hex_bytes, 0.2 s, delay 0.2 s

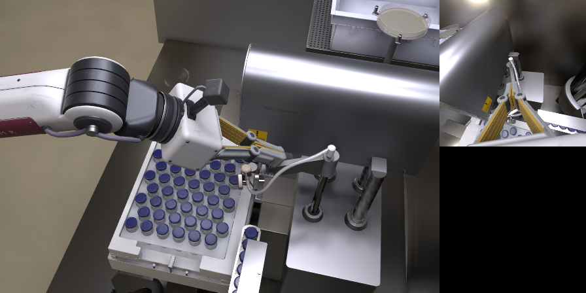R 84 550 422, 81 57 12, 15 0 -99, 0. Camera 1128, 1 78 62, 100 -1 0

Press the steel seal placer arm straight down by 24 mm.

7BD803831800800800FFF
